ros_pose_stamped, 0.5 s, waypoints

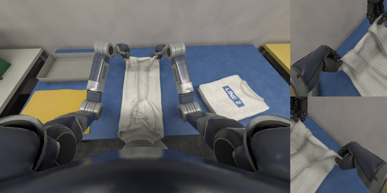R 653 -89 129, 25 6 -97, 94 23 25, 0, tips 19 48 120, 21 64 127, 3 60 126, -13 54 122, -27 55 109. L 659 129 129, 24 -8 -97, -92 31 -25, 0, tips 21 -50 120, 22 -61 127, 4 -48 122, -12 -49 122, -27 -51 110. Base. Head 0 62. Camera 99 0 601, 47 0 -88, 0 -100 0
right_pose: {position: {x: 0.6535, y: -0.0891, z: 0.1295}, orientation: {x: 0.612, y: 0.781, z: 0.099, w: 0.080}}
right_gripper: {position: 0.0000}
right_thumb: {thumb_x: 0.0187, thumb_y: 0.0476, thumb_z: 0.1199}
right_index: {index_x: 0.0208, index_y: 0.0638, index_z: 0.1267}
right_middle: {middle_x: 0.0034, middle_y: 0.0604, middle_z: 0.1256}
right_ring: {ring_x: -0.0129, ring_y: 0.0538, ring_z: 0.1221}
right_little: {little_x: -0.0270, little_y: 0.0546, little_z: 0.1093}
left_pose: {position: {x: 0.6587, y: 0.1288, z: 0.1287}, orientation: {x: -0.580, y: 0.805, z: -0.102, w: 0.075}}
left_gripper: {position: 0.0000}
left_thumb: {thumb_x: 0.0212, thumb_y: -0.0496, thumb_z: 0.1202}
left_index: {index_x: 0.0222, index_y: -0.0611, index_z: 0.1268}
left_middle: {middle_x: 0.0040, middle_y: -0.0475, middle_z: 0.1219}
left_ring: {ring_x: -0.0121, ring_y: -0.0495, ring_z: 0.1216}
left_little: {little_x: -0.0272, little_y: -0.0512, little_z: 0.1096}
base: {forward: 0.0000, left: 0.0000, turn_left: 0.000}
head: {pan: 0.001, tilt: 1.082}

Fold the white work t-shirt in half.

right_pose: {position: {x: 0.6149, y: -0.0887, z: 0.1691}, orientation: {x: 0.602, y: 0.778, z: 0.141, w: 0.112}}
right_gripper: {position: 0.0003}
right_thumb: {thumb_x: 0.0209, thumb_y: 0.0771, thumb_z: 0.1009}
right_index: {index_x: 0.0200, index_y: 0.0342, index_z: 0.1133}
right_middle: {middle_x: 0.0051, middle_y: 0.0468, middle_z: 0.1191}
right_ring: {ring_x: -0.0126, ring_y: 0.0522, ring_z: 0.1214}
right_little: {little_x: -0.0271, little_y: 0.0546, little_z: 0.1093}
left_pose: {position: {x: 0.6202, y: 0.1288, z: 0.1684}, orientation: {x: -0.580, y: 0.794, z: -0.148, w: 0.106}}
left_thumb: {thumb_x: 0.0214, thumb_y: -0.0806, thumb_z: 0.1003}
left_index: {index_x: 0.0187, index_y: -0.0302, index_z: 0.1126}
left_middle: {middle_x: 0.0046, middle_y: -0.0434, middle_z: 0.1196}
left_ring: {ring_x: -0.0121, ring_y: -0.0485, ring_z: 0.1216}
left_little: {little_x: -0.0270, little_y: -0.0512, little_z: 0.1095}
base: {forward: 0.0002, left: 0.0001, turn_left: 0.000}
head: {pan: 0.001, tilt: 1.080}
